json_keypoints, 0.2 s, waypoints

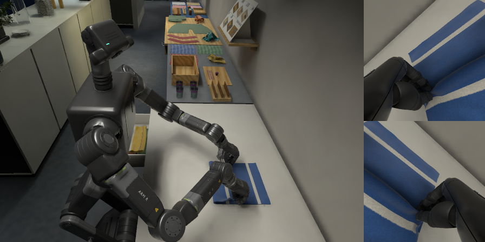R 534 -113 832, -2 0 -100, 100 1 -2, 0, tips 17 40 126, 22 55 127, 2 50 125, -13 47 122, -28 49 110. L 540 86 832, -2 0 -100, -100 -1 2, 0, tips 15 -38 125, 21 -53 126, 2 -50 126, -13 -47 122, -27 -49 109. Base. Camera 233 -725 1731, 5 79 -61, 100 -3 4
{"right": {"points": [536.8, -112.7, 951.7, 524.1, -112.9, 832.0, 544.1, -112.6, 831.5], "thumb": [16.8, 40.3, 125.8], "index": [22.0, 54.6, 126.9], "middle": [1.9, 49.8, 125.2], "ring": [-12.6, 47.0, 121.8], "little": [-28.0, 49.1, 109.5]}, "left": {"points": [542.6, 86.4, 951.6, 529.7, 86.0, 831.9, 549.7, 86.2, 831.4], "thumb": [14.9, -38.4, 125.1], "index": [21.0, -53.1, 126.3], "middle": [1.5, -49.9, 125.5], "ring": [-12.8, -47.3, 121.6], "little": [-27.2, -48.8, 109.2]}, "base": [0.0, 0.0, 0.000]}

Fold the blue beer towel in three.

{"right": {"points": [524.9, -112.1, 961.0, 520.7, -112.2, 840.6, 540.7, -112.1, 841.6], "thumb": [20.2, 80.3, 105.3], "index": [19.4, 30.4, 116.3], "middle": [4.5, 40.6, 119.9], "ring": [-12.6, 46.9, 121.8], "little": [-27.7, 49.5, 109.5]}, "left": {"points": [531.0, 85.6, 959.8, 525.7, 85.7, 839.5, 546.1, 85.9, 840.4], "thumb": [19.9, -76.8, 104.9], "index": [19.4, -30.6, 115.6], "middle": [4.8, -39.1, 119.5], "little": [-27.2, -48.7, 109.2]}}
